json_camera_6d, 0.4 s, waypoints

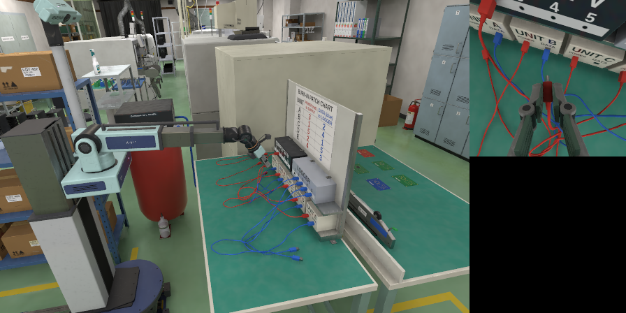R 167 37 1449, 52 63 57, 49 32 -81, 12. Base. Camera 861, -4 -90 -44
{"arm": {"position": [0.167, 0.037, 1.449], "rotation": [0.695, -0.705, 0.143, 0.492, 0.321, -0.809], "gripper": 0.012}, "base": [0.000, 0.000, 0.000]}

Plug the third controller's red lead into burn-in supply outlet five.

{"arm": {"position": [0.227, 0.042, 1.438], "rotation": [0.767, -0.634, -0.101, 0.213, 0.400, -0.892], "gripper": 0.000}, "base": [0.000, 0.000, 0.000]}
